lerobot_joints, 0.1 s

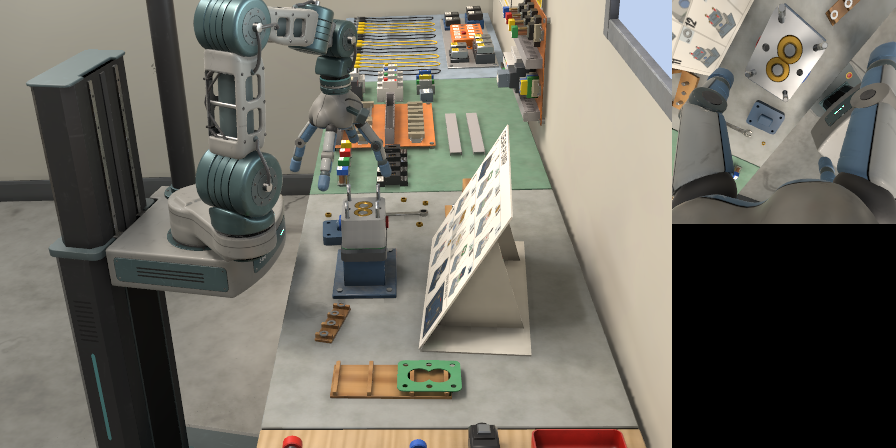R joints 41 -112 -3 118 0 65 -110, 280 172 1008, 0 0 -100, -100 -3 0, 160, tips 0 -93 157, 123 0 139, 0 93 158, -123 0 139. Torso joints 584. Base. Camera 767 -1436 1713, -27 86 -44, 96 27 -5
{"j1.pos": 41.1, "j2.pos": -112.3, "j3.pos": -2.7, "j4.pos": 118.0, "j5.pos": -0.2, "j6.pos": 64.8, "j7.pos": -110.1, "grip.pos": 100, "thumb_x.pos": 0.0, "thumb_y.pos": -93.1, "thumb_z.pos": 157.2, "index_x.pos": 123.1, "index_y.pos": 0.0, "index_z.pos": 139.0, "middle_x.pos": 0.0, "middle_y.pos": 92.7, "middle_z.pos": 157.5, "ring_x.pos": -122.9, "ring_y.pos": 0.0, "ring_z.pos": 139.0, "t1.pos": 584.4, "forward.pos": 0.0, "left.pos": 0.0, "turn_left.pos": 0.0}

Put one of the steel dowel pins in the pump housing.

{"j1.pos": 40.3, "j2.pos": -111.2, "j3.pos": -2.5, "j4.pos": 115.7, "j5.pos": -0.3, "j6.pos": 66.9, "j7.pos": -108.6, "grip.pos": 89, "thumb_x.pos": 0.0, "thumb_y.pos": -80.0, "thumb_z.pos": 157.3, "index_x.pos": 123.6, "index_y.pos": 0.0, "index_z.pos": 137.8, "middle_x.pos": 0.0, "middle_y.pos": 80.2, "middle_z.pos": 157.6, "ring_x.pos": -123.7, "ring_y.pos": 0.0, "ring_z.pos": 138.2, "t1.pos": 584.4, "forward.pos": 0.0, "left.pos": 0.0, "turn_left.pos": 0.0}
